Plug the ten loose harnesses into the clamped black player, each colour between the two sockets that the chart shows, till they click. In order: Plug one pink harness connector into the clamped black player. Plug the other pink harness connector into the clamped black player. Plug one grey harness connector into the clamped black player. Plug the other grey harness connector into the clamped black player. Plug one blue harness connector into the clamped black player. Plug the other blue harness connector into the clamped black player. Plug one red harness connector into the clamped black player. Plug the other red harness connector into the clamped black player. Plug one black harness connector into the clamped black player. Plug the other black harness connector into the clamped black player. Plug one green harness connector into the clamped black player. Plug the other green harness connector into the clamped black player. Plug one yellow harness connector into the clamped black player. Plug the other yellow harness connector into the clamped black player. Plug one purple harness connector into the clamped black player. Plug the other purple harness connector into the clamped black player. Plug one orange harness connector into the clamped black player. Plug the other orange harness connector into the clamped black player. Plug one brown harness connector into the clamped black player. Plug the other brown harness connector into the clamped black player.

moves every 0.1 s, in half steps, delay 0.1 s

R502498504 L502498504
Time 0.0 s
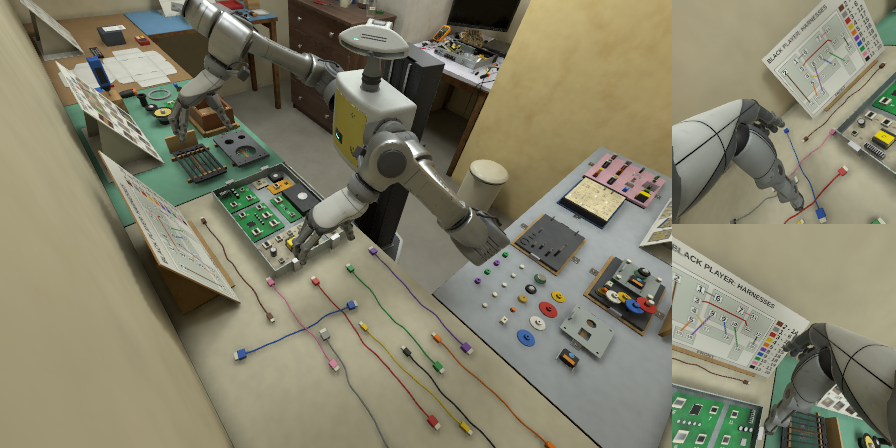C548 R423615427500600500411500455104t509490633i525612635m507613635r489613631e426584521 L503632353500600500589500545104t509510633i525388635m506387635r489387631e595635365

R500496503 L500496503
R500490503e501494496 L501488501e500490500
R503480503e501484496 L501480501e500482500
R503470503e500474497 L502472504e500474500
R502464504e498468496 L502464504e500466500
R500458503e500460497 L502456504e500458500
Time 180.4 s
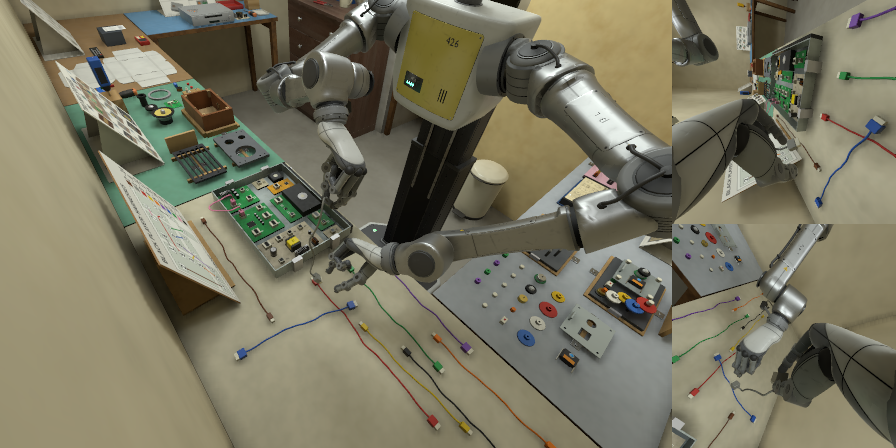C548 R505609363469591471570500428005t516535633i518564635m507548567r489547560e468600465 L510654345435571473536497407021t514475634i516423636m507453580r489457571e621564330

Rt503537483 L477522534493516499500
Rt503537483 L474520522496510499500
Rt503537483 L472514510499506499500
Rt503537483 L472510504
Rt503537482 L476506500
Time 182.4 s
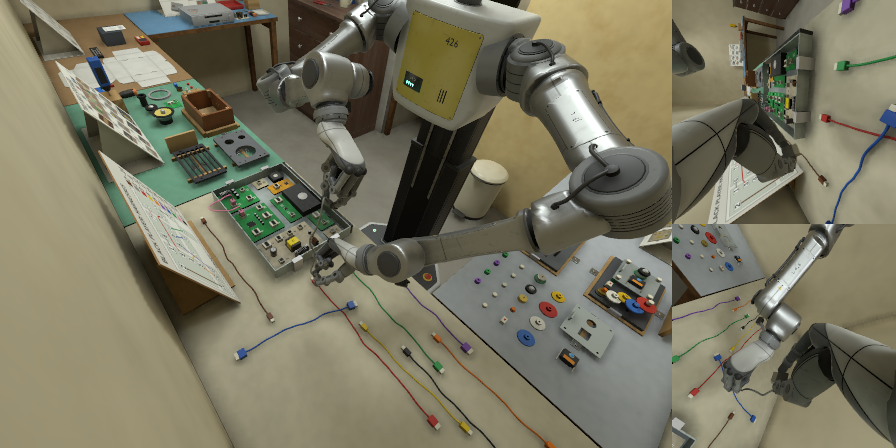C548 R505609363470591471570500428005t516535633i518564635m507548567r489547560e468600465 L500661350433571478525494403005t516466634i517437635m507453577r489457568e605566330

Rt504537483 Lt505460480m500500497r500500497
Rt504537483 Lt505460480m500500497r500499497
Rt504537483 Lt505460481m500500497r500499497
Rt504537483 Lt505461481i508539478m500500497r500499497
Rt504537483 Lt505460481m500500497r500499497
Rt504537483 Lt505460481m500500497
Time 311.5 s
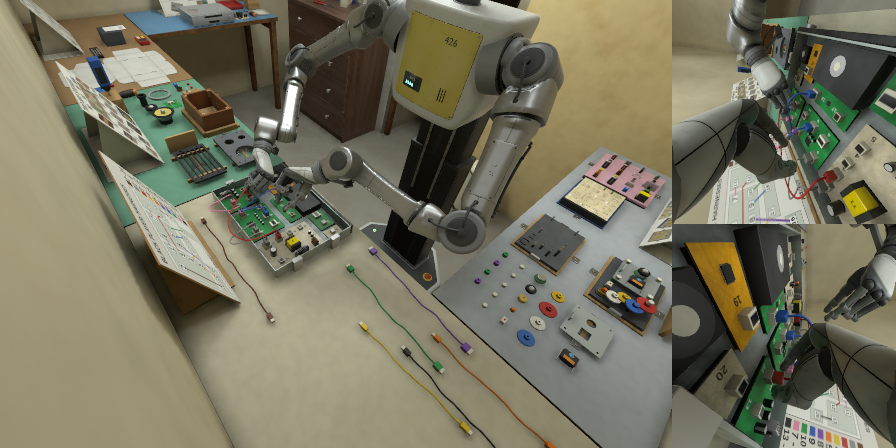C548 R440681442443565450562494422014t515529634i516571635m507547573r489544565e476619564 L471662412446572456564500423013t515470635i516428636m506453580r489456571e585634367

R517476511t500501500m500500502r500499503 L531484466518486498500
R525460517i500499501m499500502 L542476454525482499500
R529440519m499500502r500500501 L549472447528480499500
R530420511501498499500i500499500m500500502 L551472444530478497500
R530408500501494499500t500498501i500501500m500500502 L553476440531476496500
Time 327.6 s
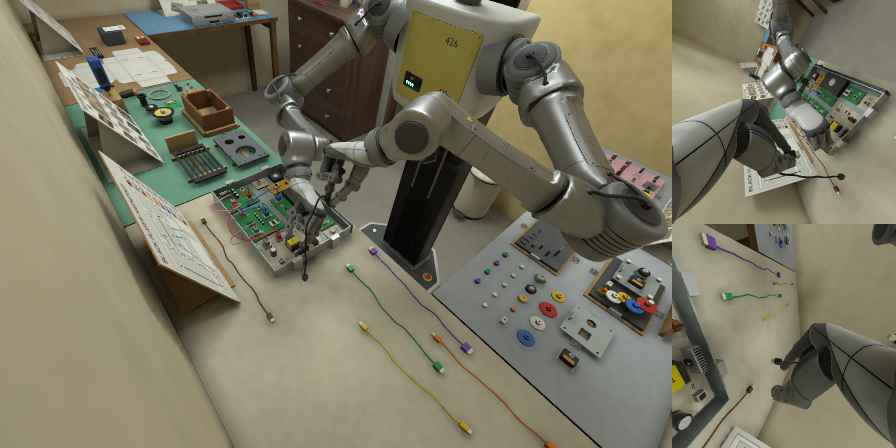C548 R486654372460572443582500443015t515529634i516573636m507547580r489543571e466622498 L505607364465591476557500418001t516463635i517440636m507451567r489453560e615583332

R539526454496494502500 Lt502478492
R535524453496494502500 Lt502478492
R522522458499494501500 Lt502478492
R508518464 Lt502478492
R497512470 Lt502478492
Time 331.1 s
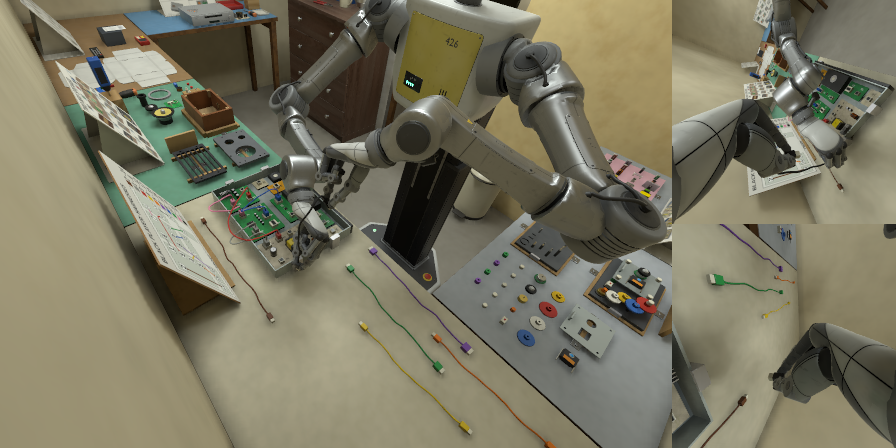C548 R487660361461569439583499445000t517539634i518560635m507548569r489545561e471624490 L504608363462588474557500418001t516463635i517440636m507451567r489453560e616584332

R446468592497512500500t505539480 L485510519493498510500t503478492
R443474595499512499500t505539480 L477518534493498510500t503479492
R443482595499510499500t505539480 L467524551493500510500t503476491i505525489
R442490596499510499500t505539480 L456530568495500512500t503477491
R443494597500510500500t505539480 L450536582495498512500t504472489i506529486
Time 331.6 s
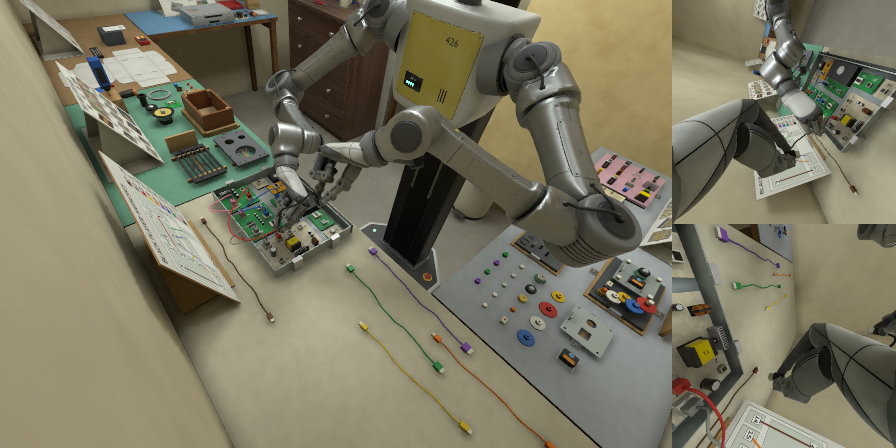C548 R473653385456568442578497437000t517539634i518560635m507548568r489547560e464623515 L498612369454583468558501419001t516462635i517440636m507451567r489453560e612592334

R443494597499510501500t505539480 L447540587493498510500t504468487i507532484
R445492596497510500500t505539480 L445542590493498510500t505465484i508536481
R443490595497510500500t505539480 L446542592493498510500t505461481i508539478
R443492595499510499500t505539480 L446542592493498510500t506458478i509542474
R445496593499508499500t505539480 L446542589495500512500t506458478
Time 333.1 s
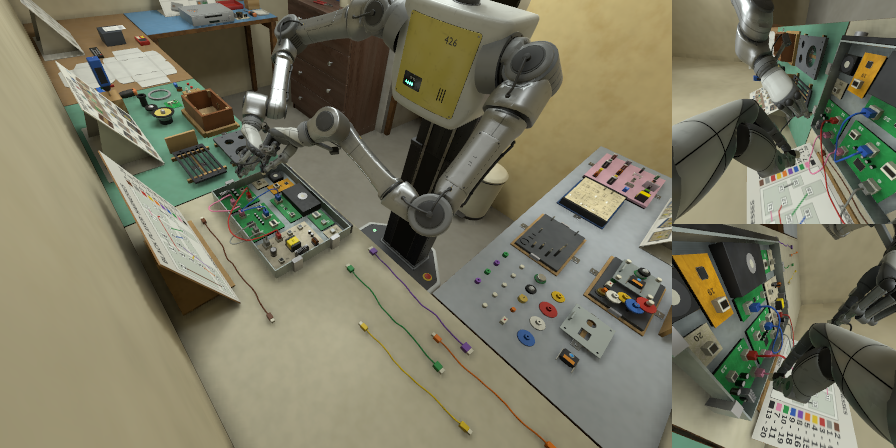C548 R432667450446567449563493423000t517539634i518560635m507548568r489547560e467598570 L458640428440567457561504420000t517461634i518440636m507451567r489453560e568632378

R500534506t505539480 L499510504t503474490i505529486m500500499
R503524500t505539480 L501506501t502480493i504523490
R504512498t504539480 L504502501t503479492
R503504500t504539480 Lt503479492m500500501
Rt504539480 Lt503478492
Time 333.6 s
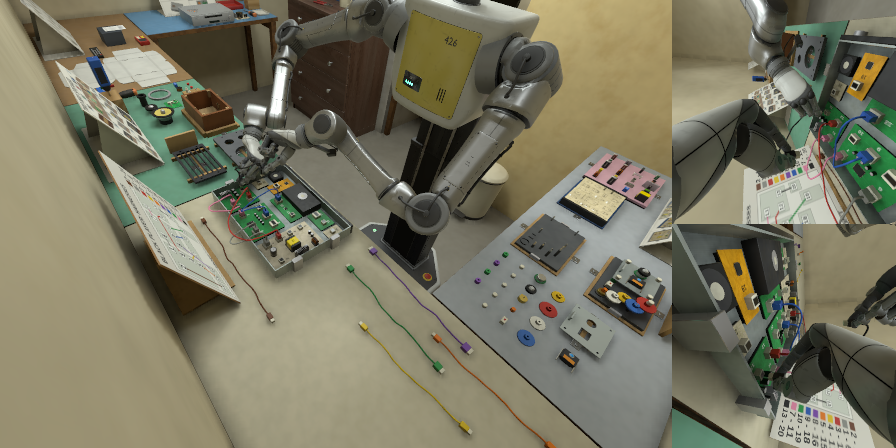C548 R431677452445567450563493423000t517539634i518560635m507548568r489547560e467601569 L457643430439567457560504420001t516463635i517441636m507451566r489453559e567634380

Rt504539480 Lt503478493r500500501
Rt504539480 Lt503478493i504522491
Rt504539480 Lt503478492
Rt504539480 Lt503478492
Rt504539480 Lt503478492
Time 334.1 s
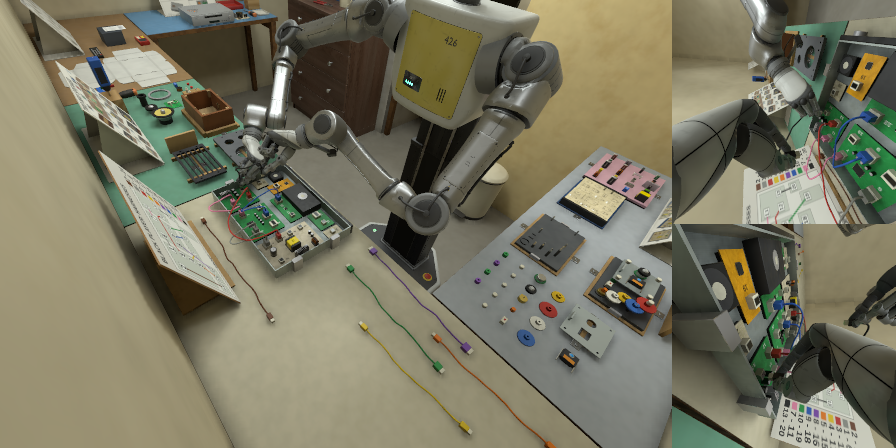C548 R431677452445567450563494423000t517539634i518560635m507548568r489547560e467601569 L457643430439567457560504420001t516463635i517441636m507451567r489453560e567634380

Rt504539480 L504498498t503478492
R506496497t504539480 L506498497t503478492
Rt504539480 Lt503478492
Rt504539480 Lt503478492
Rt504539480 Lt503478492
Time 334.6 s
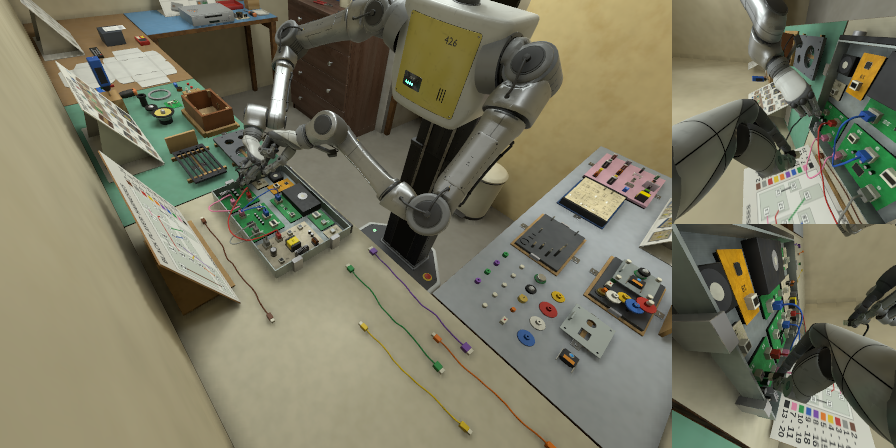C548 R432676452445567450563494423000t517539634i518560635m507548568r489547560e468602569 L458643429439567457560504420001t516463635i517441636m507451567r489453560e568634380

Rt504539480 Lt503478492
Rt504539480 Lt503478492
R506504500497502500500t504539480 Lt503478492
R507510501496502502500t504539480 Lt503478492
R506510500t504539480 Lt503478492
R503506500t504539480 Lt503478492
R503506500t504539480 Lt503478492
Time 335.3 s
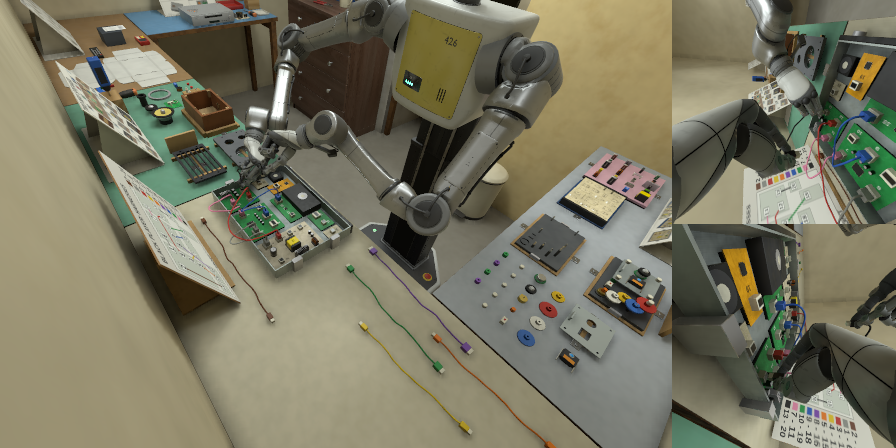C548 R432678452445566449563492422000t517539634i518560635m507548568r489547560e469605569 L458643430439567457560504420001t516463635i517441636m507451567r489453560e568634380

R503506500t504539480 Lt503478492
R503508500t504539480 Lt503478492
R504510498t504539480 Lt503478492
R504510498t504539480 Lt503478492
R503512500t504539480 L501500499t503478492
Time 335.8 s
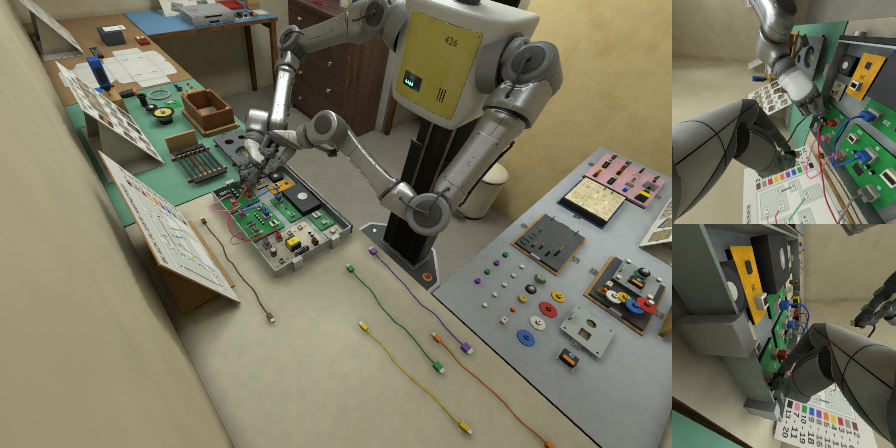C548 R432680452444565449563492422000t517539634i518560635m507548568r489547560e469606568 L458643430439567457560504420001t516463635i517441636m507451567r489453560e568634380

R503512500t504539480 Lt503478492
Rt504539480 Lt503479492
Rt504539480 Lt503479492
Rt504539480 Lt503479492
Rt504539480 Lt503478492
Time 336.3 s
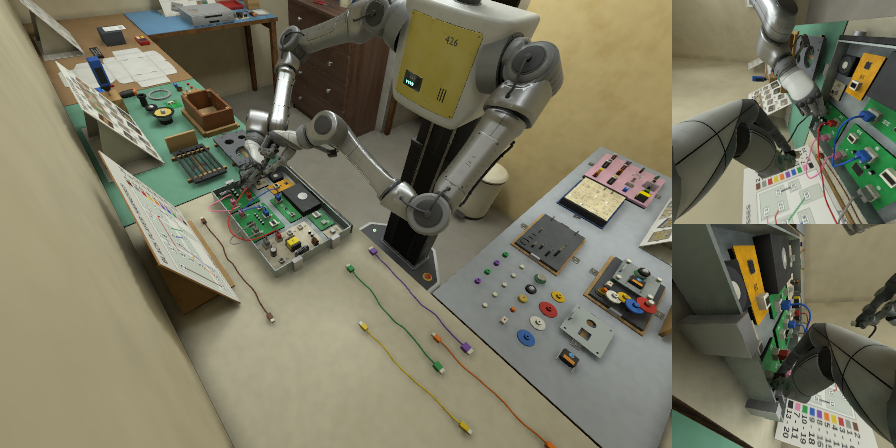C548 R432681452444565449563492423000t517539634i518560635m507548568r489547560e469606568 L458643430439567457560504420001t516463635i517441636m507451567r489453560e568634380

R503512500t504539480 Lt503478493
R503516500t504539480 Lt503478493
R501518499t504539480 Lt503478492
R500514497t504539480 Lt503478492
R503512500t504539480 Lt503478492
R504512501t504539480 Lt503479492
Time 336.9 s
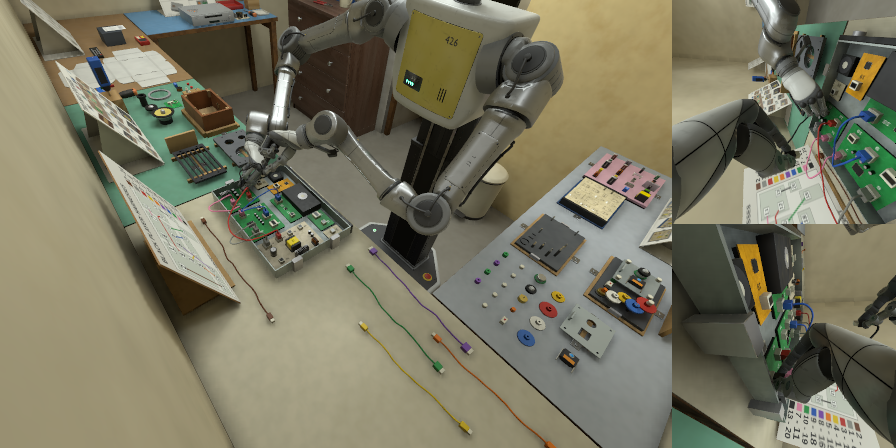C548 R432682452444565448563492423000t517539634i517560635m507548568r489547560e469606567 L458643430439567457560504420001t516463635i517441636m507451567r489453560e568634380

Rt504539480 Lt503479492
Rt504539480 Lt503479492
Rt505539480 Lt503478492
Rt505539480 Lt503478492
Rt505539480 Lt503478492
R503504500t505539480 Lt503479492
R503500500t503530486i506470484 Lt503479492
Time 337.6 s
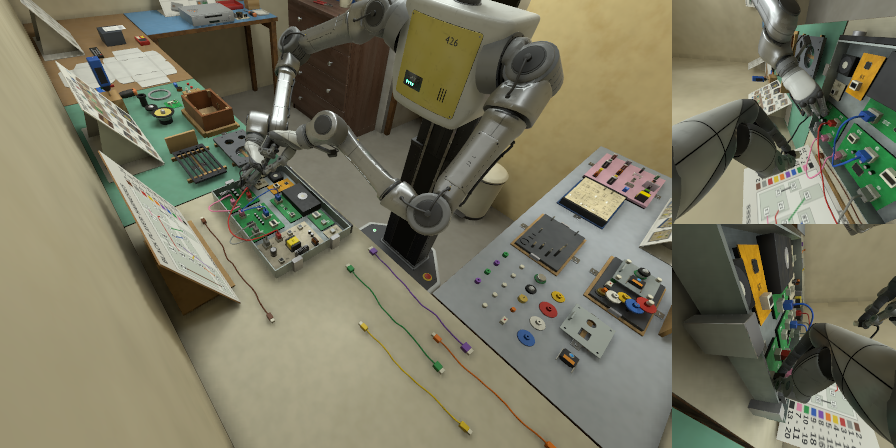C548 R432682452444565448563492423000t517539634i517560635m507548568r489547560e469607567 L458643429439567457560504420001t516463635i517441636m507451567r489453560e568634380

R503498500t501511497i502489496 Lt503479492
Rt500499500i500501500 Lt503478493
Lt503478493
Lt503478493
Rt500500499i500500499 Lt503478492
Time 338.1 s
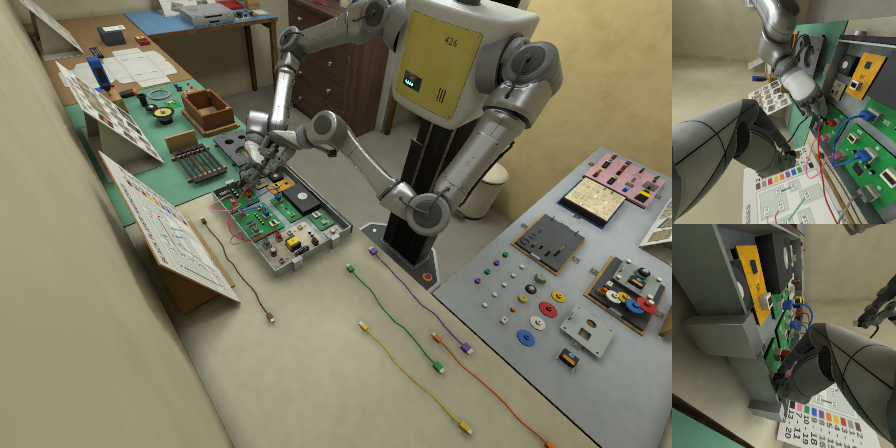C548 R432682452445566449563492422003t516536634i517562636m507548568r489547560e469606568 L457643429439567457560504420001t516463635i517441636m507451567r489453560e568634380

Rt500498499i500502499 Lt503478492
Rt499494500i499507500m500499503r500499503 Lt503478492
Rt499494501i499508500m500500505r500499506 Lt503478492
Rt499494501i499505500m500497506r500499506 Lt503478492
Rt499495501m500499507r500499506 Lt503478492
R507494504m500501505r500498505 Lt503478492
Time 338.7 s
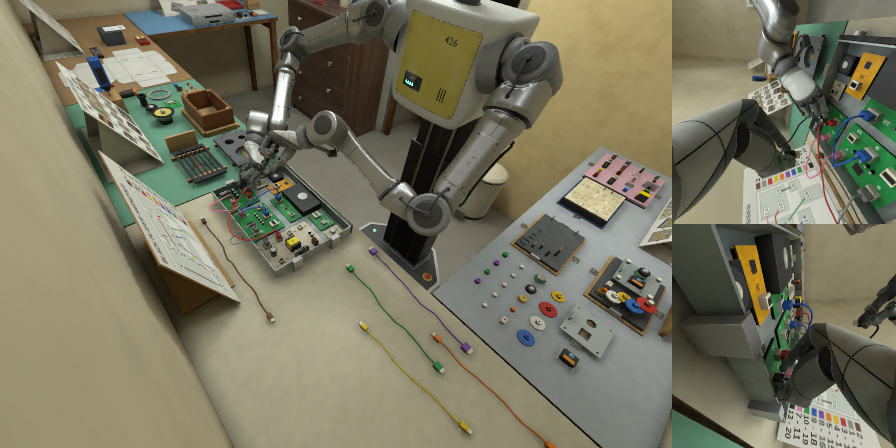C548 R432682452445566449563493422010t516532634i517570635m507547573r489545566e469606568 L458643429439567457560504420001t516463635i517441636m507451567r489453560e568634380

R513484509i500499500m500501504 L503498500t503478492
R519466515 Lt503478492
R523448519t500499500m500500502r500500501 L503498503t503478492
R524436527501500499500t501503500m500500502 L500498508t503478492
R519428536503500497500 L498500520t503478492
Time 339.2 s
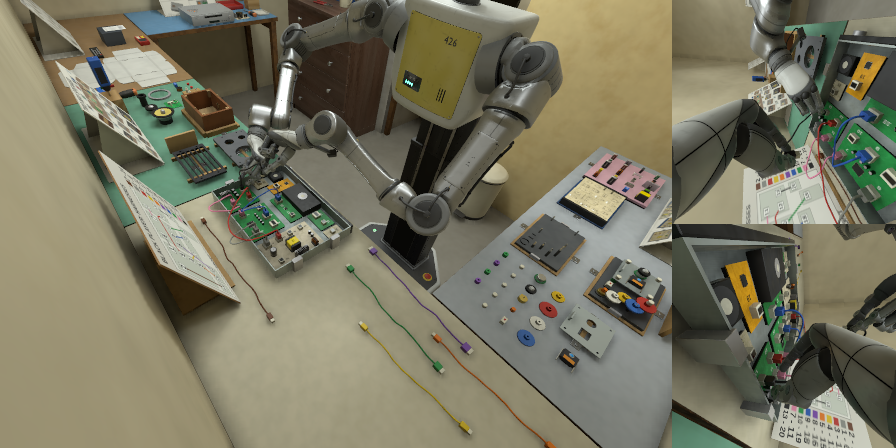C548 R435675455445566449563493422013t515528634i517569635m507547579r489543571e472604573 L457643430439567457560504420001t516463635i517441636m507451567r489453560e568634380

R505434554507498495500 L490504540t503478492
R493448567512498492500 L481510559t503478492
R482464570514498491500t500501500 L479510565t503478492
R478474569514498491500 L480510563t503476491i504525489m500501500
R476474570514500491500 L482512565t504472489i506529486
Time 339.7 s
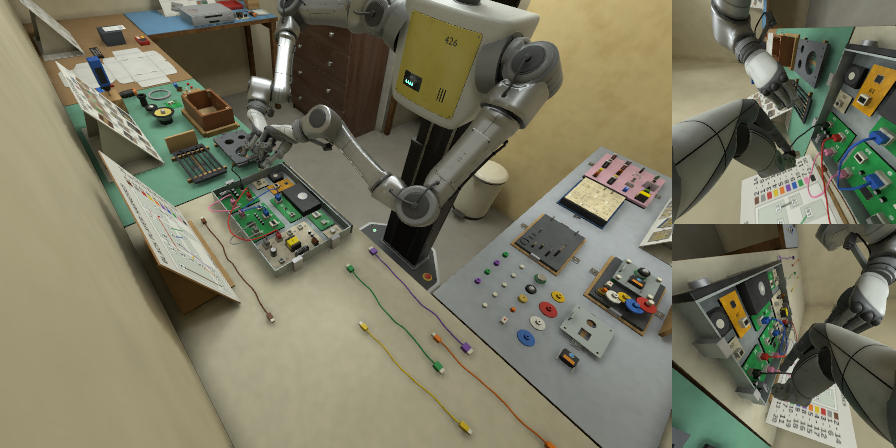C548 R435661469449572454563496423010t515532634i517569635m507547580r489544571e468577580 L453645441440567457561504421001t516463635i517441636m507451567r489453560e562635389

R476474573514500491500e485394478 L480520569t503476491i504525489e471500555
R478476575514500491500 L481532572t504472489i505528486e463484537
R486484563511498491500 L483552563t505468487i507532484e460472515
R489488547507498493500 L487570547t505465484i507535481e465468503
R493492529 L491582530t506461481i509538478e470470497
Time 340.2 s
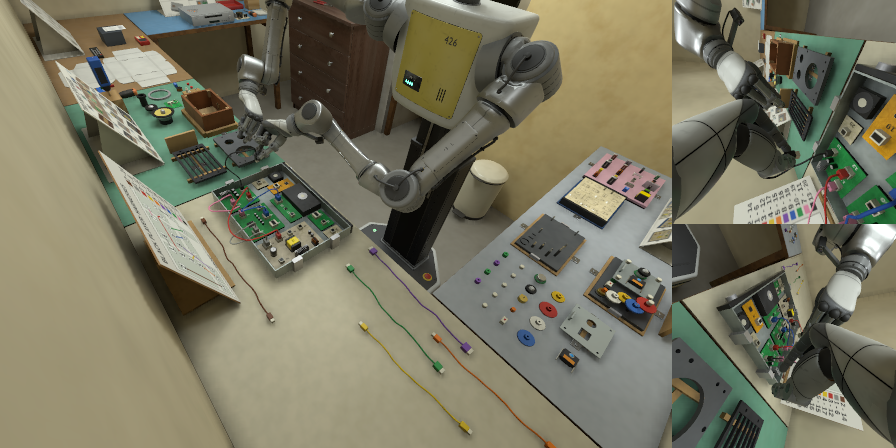C548 R429656488454580462563500423009t515532634i517569635m507547580r489544571e466551577 L447653459440567457561503421000t516463635i517441636m507452567r489453560e553633400

R495494514 L498582517t506457477i509541474e476474497
R500496506 L500570508t506458478e482482499
R502496504 L502554504t506458478e486486503
L503538503t506459479i509542474e492490503
L503524500t506459479e493492502
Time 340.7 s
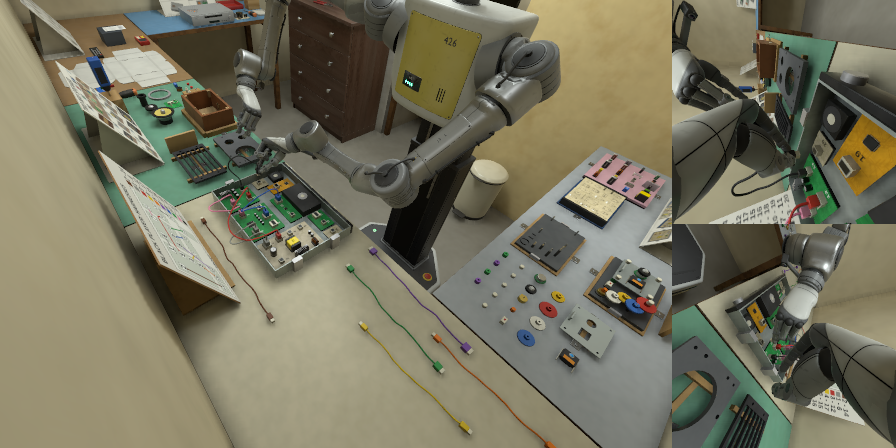C548 R427655493456582463564499423009t515532634i517569635m507547580r489544571e467549577 L445673464439567457561504421000t517462634i518441636m507452567r489453560e548627401

Lt505466484i507536480r500500499e496496502
Lt504474489i506529486m500499499
R503498500 L503498500t503480493i504523491
Lt503479493
Lt503479493
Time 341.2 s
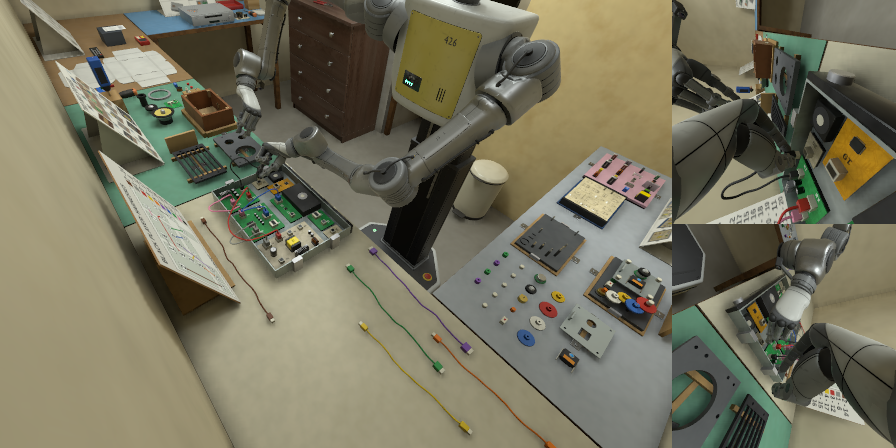C548 R427655493456582463564499423009t515532634i517569635m507547580r489544571e467549577 L445676464439567457560504420001t516462635i517441636m507451567r489453559e547627401

hold
Lt503477492i504522491m500501501r500500501
hold
L503498500503500500500
L501502499506502497500e493490496
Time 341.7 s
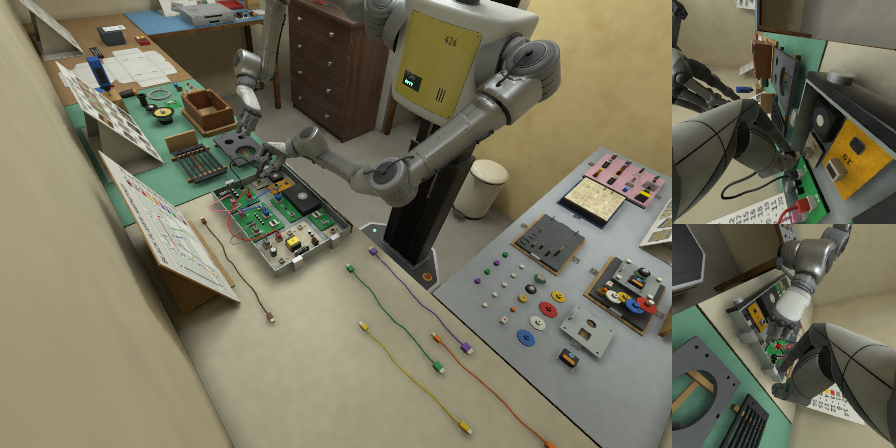C548 R427655493456582463564499423009t515532634i517569635m507547580r489544571e467549577 L445676464439567457560504420001t516463635i518441636m507451567r489453560e547627401

L499504499507502495500e487482494
L499506499506500497500t504475491i504524489e486484498
L501508499t504478492i504522490e489488501
L503506500e490488502
L503506500e490488502
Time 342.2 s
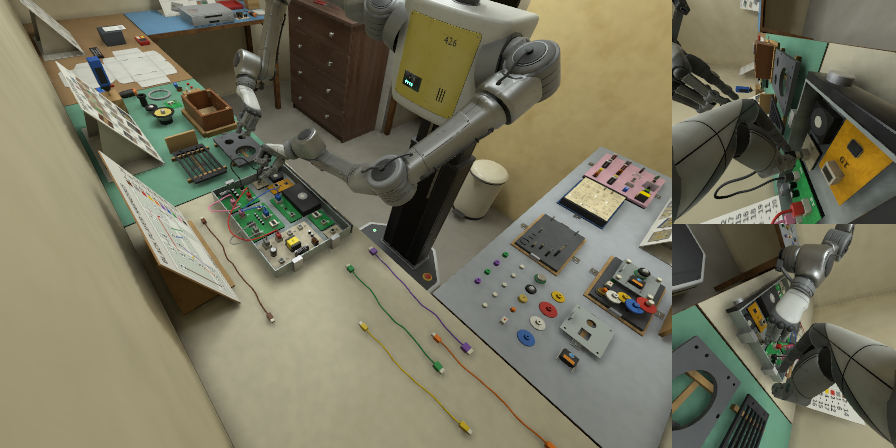C548 R427655493456582463564499423009t515532634i517569635m507547580r489544571e467549577 L445678464441570461560506420001t516463635i517441636m507452567r489453560e545624399

L503506500e490490502
L503508500e492492503
L501510499t504475491i505523490
L500510497t504471489i505527487
L498510496t505467486i506531484
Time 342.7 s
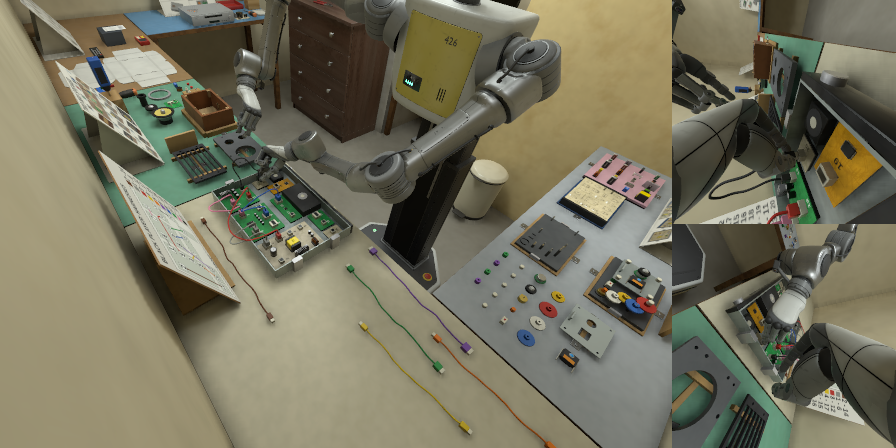C548 R427655493456582463564499423009t515532634i517569635m507547580r489544571e467549577 L445680465440570461560506420001t516463635i517441636m507452568r489453560e543622399

Lt505464483i507535481
Lt506461481i508538478
Lt507458478i509541474
Lt507458478
L498510496t506458478
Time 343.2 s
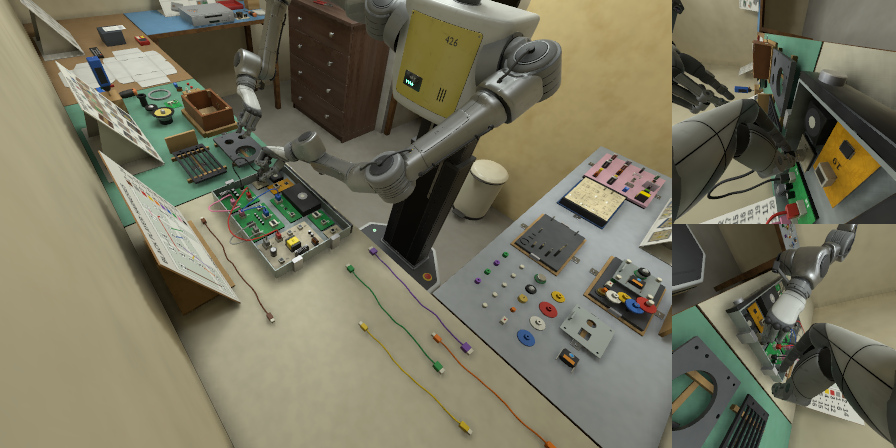C548 R427655493456582463564499423009t515532634i517569635m507547580r489544571e467549577 L445680464441570461560506420000t516462635i517441636m507452568r489453560e543622399

L497514494t506459478
L497516494t506459478
L497514494t506459479
L498510496t506459479
L500510497t506459479
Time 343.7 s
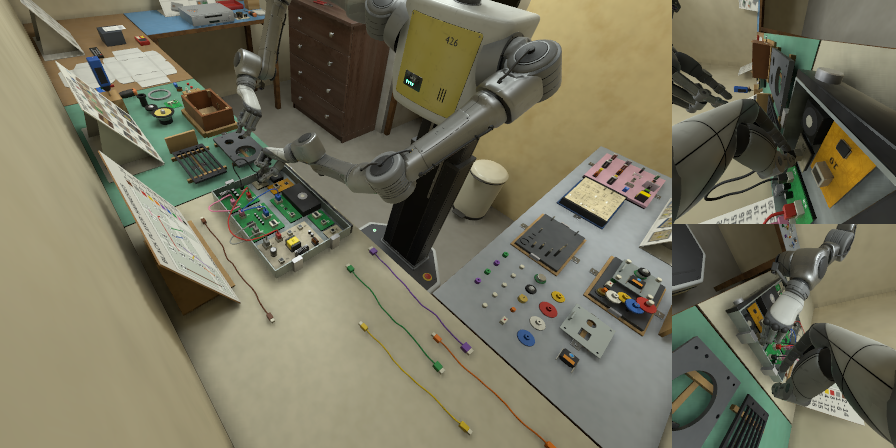C548 R427655493456582463564499423009t515532634i517569635m507547580r489544571e467549577 L445681464440570461560506420000t516462634i517441636m507452568r489453560e544622400

Lt506458479
L500510497t506458479
Lt506458479
Lt506458479
Lt506458479
L501504499t506458479
L503500500t504469487i506531484
L503500500t501491498i502510497
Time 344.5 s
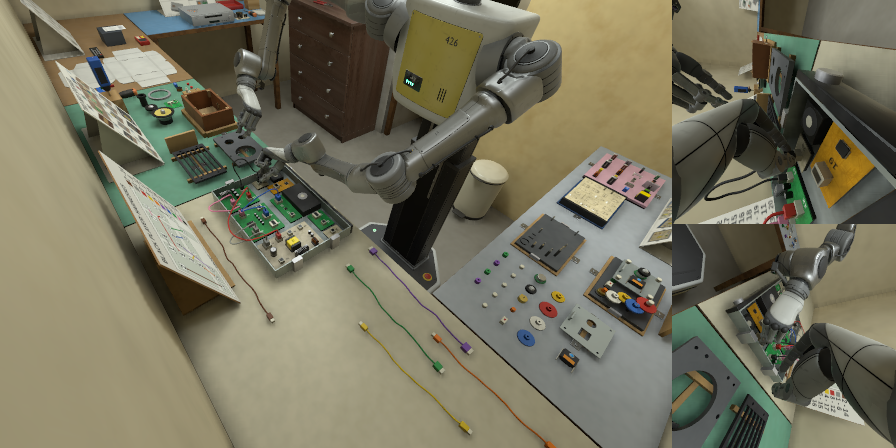C548 R427655493456582463564499423009t515532634i517569635m507547580r489544571e467549577 L445681464441570461560506420000t516462634i517441636m507452568r489453560e544622400

Lt500500499i500499500
Lt500500499
Lt500500499i500500499
Li500500499
Lt500502500i500497500
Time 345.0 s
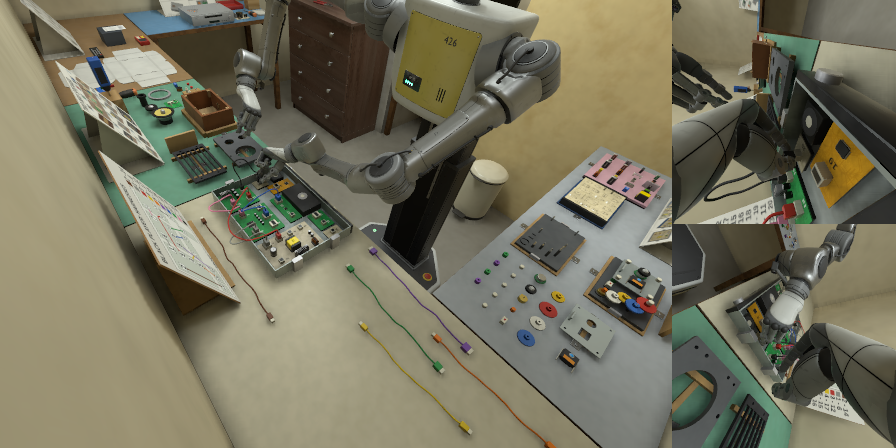C548 R427655493456582463564499423009t515532634i517569635m507547580r489544571e467549577 L445682464441570461560506420003t516465634i517439636m507452568r489453560e544623400

Lt499505500i499492499m500500502r500502503
Lt499507500i499491499m500501508r500501505
Lt500503500i499493500m500501505r500501506
Rt500498500i500503500 L503496503t500499500i499493501m500503505r500501506
Rt499495500i499506500 L507490507i499495501m500502504r500501505
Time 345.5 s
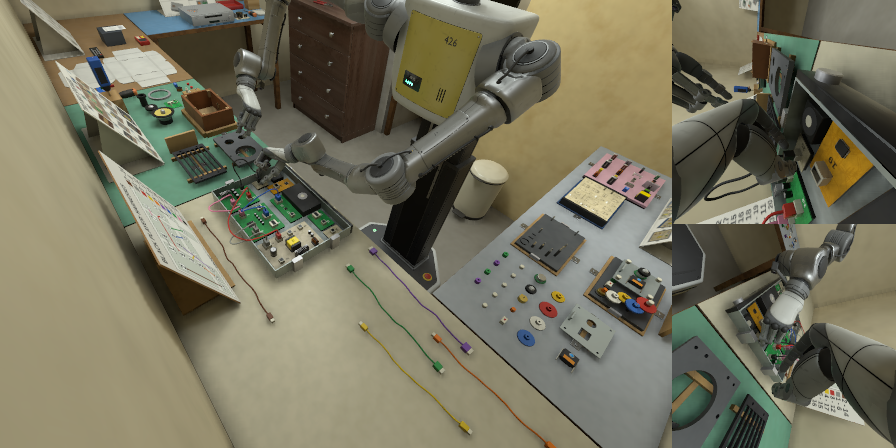C548 R427655493456582463564499423009t515532634i517569635m507547580r489544571e467549577 L445682464441570461560506420012t515471634i517433635m507453574r489454566e544623399

L515480511t500498500i499495501r500502504
L522464515i499496501m500500502
Ri500501500 L528446514501500499500i499498501m500499502
L530432503507496498500i500502500e492474471
R503496494501500501500 L532428486513490498500t499503500i500500499m499499502e498476460
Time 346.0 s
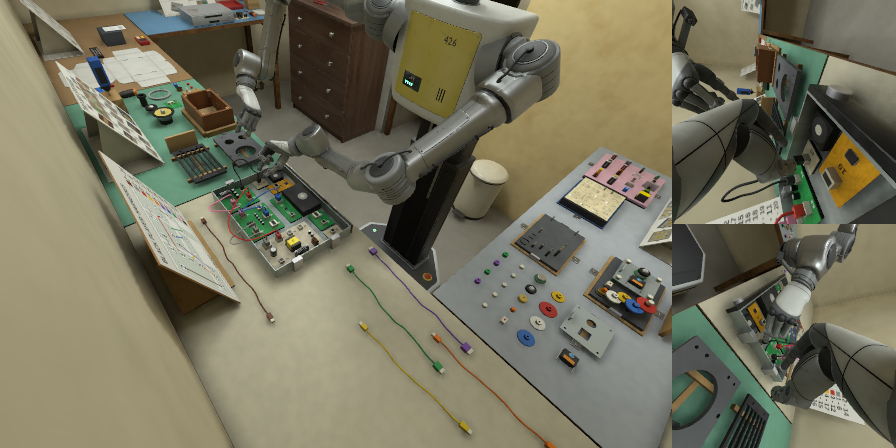C548 R427655493456582463564499423017t515527634i516575635m507547580r489544571e467549577 L449675467441571461560506420011t515468634i516428636m507454578r489457571e543620397

R503486473500498503500 L529434462520484496500
R503476449499494501500 L526440442525482496500i500499500
R505466426497492503500 L524446430529480494500
R509464413497490503500 L523450424531478493500
R521468408497490503500 L528452422531476493500e546500441
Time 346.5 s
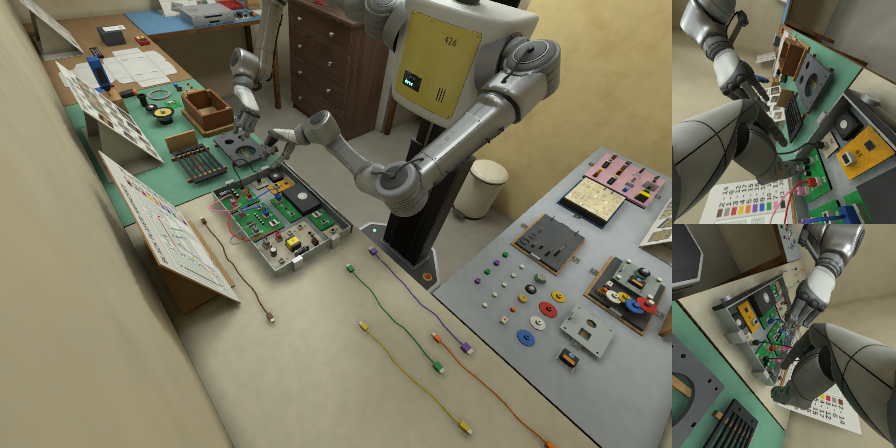C548 R427651483456581461566500425017t515527634i516575635m507547580r489544571e464549574 L456658457448580469570519431015t515471634i516428635m506453580r489457571e549618382

R537474406497492503500 L532456424531476496500e551502441
R553482410497492503500 L543468423531476496500
R563488411496492504500 L556482421532478494500
R565490411494492503500 L569498419531478493500
R567492412496494502500 L577514419529476494500e607532454
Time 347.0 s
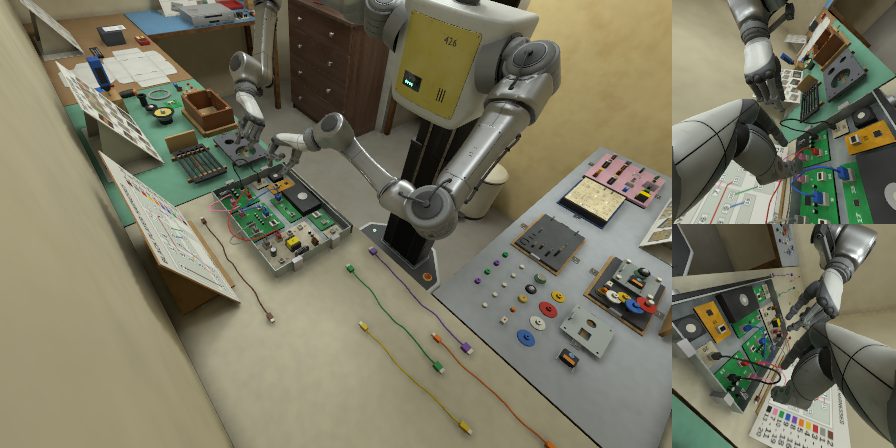C548 R437645458457579456572500431017t515527634i516575635m507547580r489544571e457552564 L466649437458589484583532455015t515471634i516428636m506453580r489457571e565620366

R567492412497494503500 L580526419531476496500e617530461
R567492409497494503500 L580530419532478494500e625528468
R567490409497492503500 L580532419531478493500e626520472
R567492412497492503500 L580530419531478493500
R565492411496492502500 L580526419532478494500
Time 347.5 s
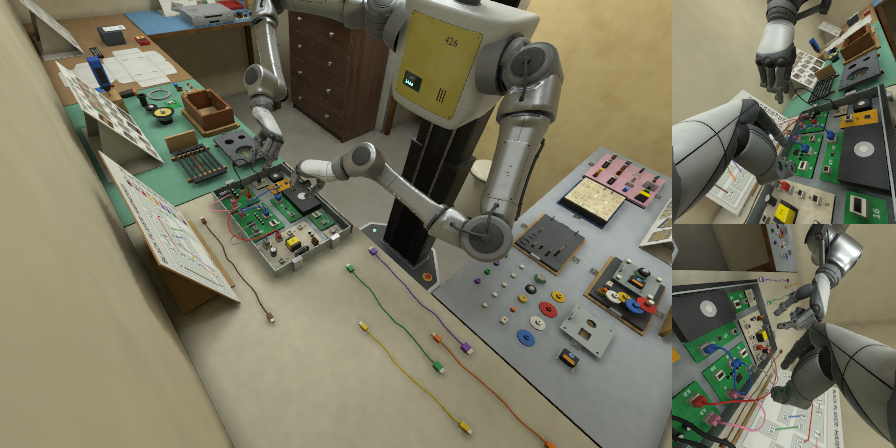C548 R454643434459577451576500435017t515527634i516575635m507547580r489544571e450564551 L487655416464593503592536483015t515471634i516428636m506453580r489457571e597628356

R564492412496494502500 L580524421531478496500
R564492415497494503500 L581520420529478494500
R563492419497494503500 L581518420531478493500e613472486
R551492433497494503500 L579516420532478494500e607464490
R537496450 L577518422532478494500e602460495
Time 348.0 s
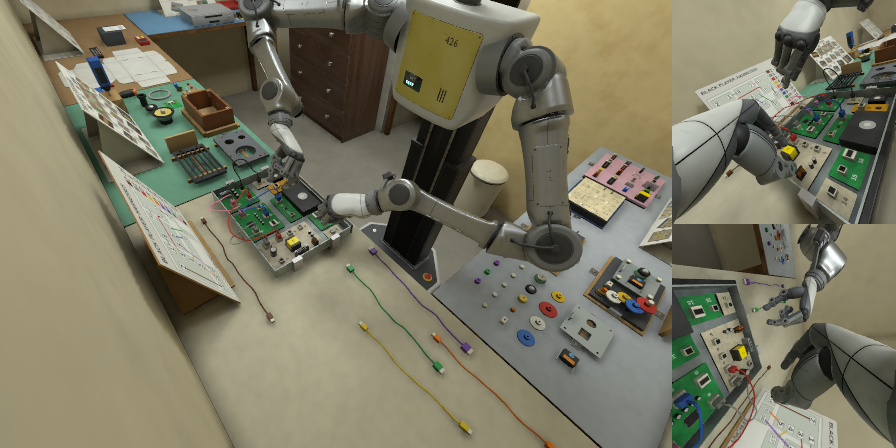C548 R472642409460575447580500440017t515527634i516575635m507547580r489544571e445575526 L510662394466591525594531515015t515471634i516428636m506453580r489457571e636623352

R521496474 L574518424531478493500e592460500
R508496494497498500500 L569520430531476493500e578462504
L558524439531476496500
R499500504500500500500 L549530447529478494500
L540534453531478493500
